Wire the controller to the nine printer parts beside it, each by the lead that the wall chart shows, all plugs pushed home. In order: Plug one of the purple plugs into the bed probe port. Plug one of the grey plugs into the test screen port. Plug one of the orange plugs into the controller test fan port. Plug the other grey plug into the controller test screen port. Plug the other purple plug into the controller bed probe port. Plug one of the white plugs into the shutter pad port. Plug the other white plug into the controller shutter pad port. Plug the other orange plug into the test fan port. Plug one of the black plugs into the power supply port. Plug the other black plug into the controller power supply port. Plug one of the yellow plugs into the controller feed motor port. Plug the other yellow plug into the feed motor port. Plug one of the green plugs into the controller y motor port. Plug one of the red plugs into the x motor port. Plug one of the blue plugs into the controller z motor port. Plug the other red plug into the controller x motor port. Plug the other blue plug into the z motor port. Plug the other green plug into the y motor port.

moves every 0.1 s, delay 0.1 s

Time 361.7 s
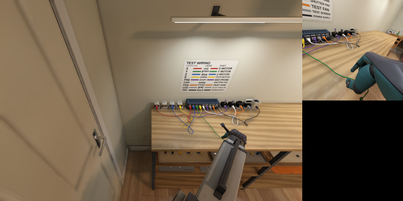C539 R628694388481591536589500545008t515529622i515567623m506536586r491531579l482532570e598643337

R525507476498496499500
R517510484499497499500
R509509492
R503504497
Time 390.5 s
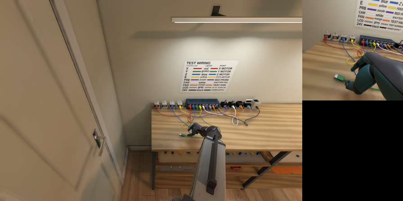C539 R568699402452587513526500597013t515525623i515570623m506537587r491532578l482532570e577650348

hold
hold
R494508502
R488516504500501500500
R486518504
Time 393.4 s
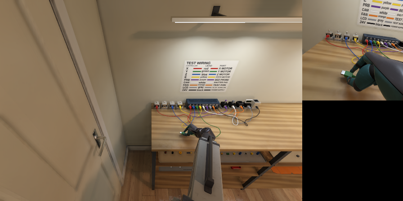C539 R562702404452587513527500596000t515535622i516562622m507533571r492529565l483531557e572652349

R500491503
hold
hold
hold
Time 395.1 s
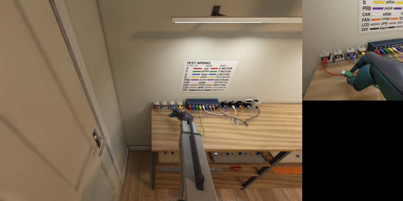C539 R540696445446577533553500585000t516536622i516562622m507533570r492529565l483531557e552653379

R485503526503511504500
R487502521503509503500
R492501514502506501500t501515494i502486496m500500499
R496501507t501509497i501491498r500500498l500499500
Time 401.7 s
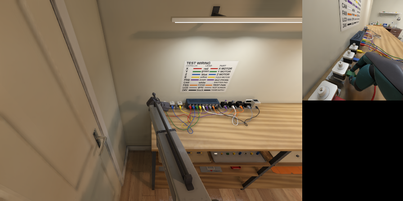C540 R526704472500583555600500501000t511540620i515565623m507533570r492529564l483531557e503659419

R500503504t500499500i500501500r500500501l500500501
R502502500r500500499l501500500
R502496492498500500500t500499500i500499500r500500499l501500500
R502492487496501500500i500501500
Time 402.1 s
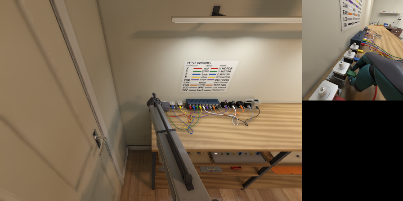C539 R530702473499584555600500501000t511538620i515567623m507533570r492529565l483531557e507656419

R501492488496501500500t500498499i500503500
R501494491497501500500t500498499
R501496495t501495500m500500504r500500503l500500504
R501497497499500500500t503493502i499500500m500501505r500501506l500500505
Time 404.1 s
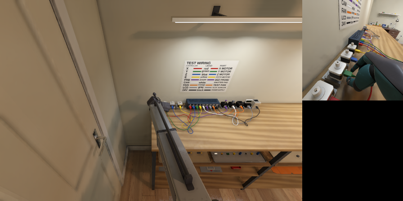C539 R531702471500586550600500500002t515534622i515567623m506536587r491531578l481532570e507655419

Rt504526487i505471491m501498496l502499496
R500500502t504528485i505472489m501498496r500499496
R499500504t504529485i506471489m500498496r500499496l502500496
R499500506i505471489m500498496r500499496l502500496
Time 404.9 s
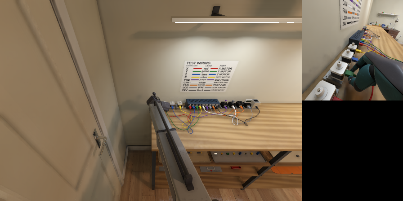C539 R530702473501587550600500499000t512539620i516563622m507533578r492529570l484530561e507655421

Rt509524488i505472489m500499496r500499496l500500498
Rt508524488i505472490m500499496r500500496l500501498
Rt508525487i506470489m500499496r500500496
hold
Rt509526487i506469488m500500497r500500497
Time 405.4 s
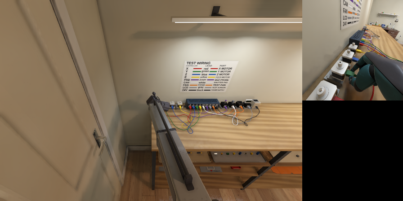C539 R530702473501587550600500499000t510540619i515564622m507532573r492528565l483531557e506655422

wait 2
R500502506t505513495i503484496r500500499
R500502505t500500499i500501500m500500501r500500501
R501502503t500499500
R502499500
R502488494t501500500i500501500
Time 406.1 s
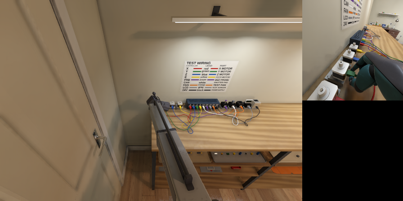C539 R530702473501587550600500500000t510537620i515566623m507532572r492528565l483531557e507655422

R502477489t501500499
R503472483500497500500t501499499i500503500r500500499
R505473478500495500500t502494501i500503500m500500505r500500503l500500502
R509477474500492500500t503488502i500507500m500500507r500500505l500500508
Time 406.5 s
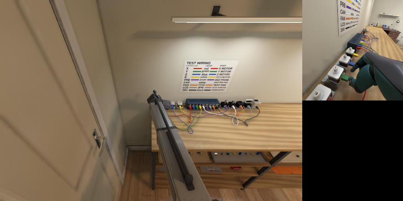C539 R531692467499587550600500503000t511536619i516567623m507532572r492528565l483531557e508648416

R512481470500490500500t503486502i499509500m499503511r499502509l500500506
R514482467500488500500t502489501l500501509
R515482465500487500500t502493501i500503500m500502506r499501503
R516482463500486500500m500501503r500501503l500501506
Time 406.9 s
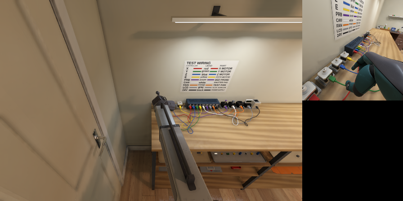C539 R536684454491586549598500518018t514522621i515576623m506535583r492530574l483531566e516639399

R517482462500486500500i500499500m500501503r500501503l500501502
R515483465500487500500l500501502
R512486472500489500500l500501502
R508492483500493500500m500501501
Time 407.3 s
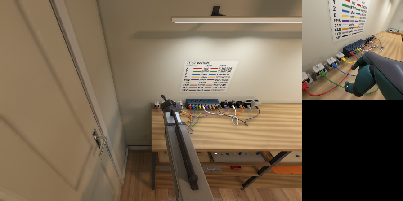C539 R542676438481586547593500538021t515520622i515576623m506536586r492531578l482532569e527633379

R503497493499497500500
Rl500500501
R500500500
hold
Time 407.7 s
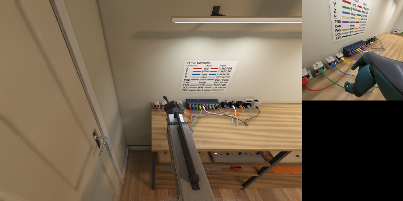C539 R543674435479587545591500542021t515520622i515576623m506536587r491531578l482532570e531630373

hold
hold
hold
hold
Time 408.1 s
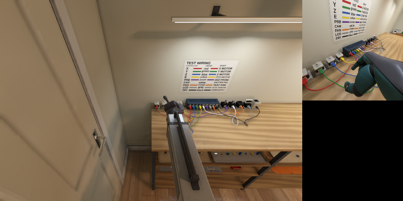C539 R543674434479587545591500542021t515520622i515576623m506536587r491531578l482532570e531630373

hold
hold
hold
hold
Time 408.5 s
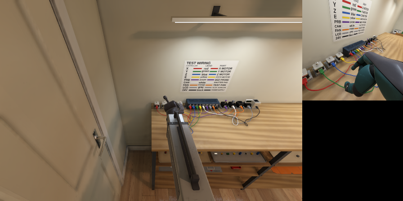C539 R543674434479587545591500542021t515520622i515576623m506536587r491531578l482532570e531630373

done
